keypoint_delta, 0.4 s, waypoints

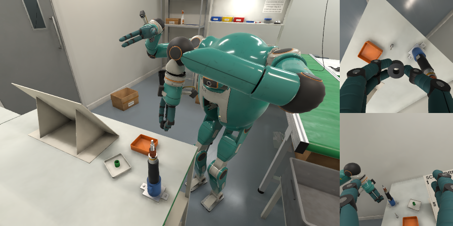R -124 95 717, -27 12 -96, -91 29 30, 126, tips 0 -75 146, 12 74 147, -12 74 147. L -7 322 449, -16 99 0, 18 3 -98, 21, tips 0 21 145, 12 -16 146, -12 -18 146. Base. Camera 551, 1 53 85, 100 -2 0

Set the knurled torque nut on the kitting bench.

R500500500 L518583545494501536531502503t500489496i500508497m500508497 B500500500
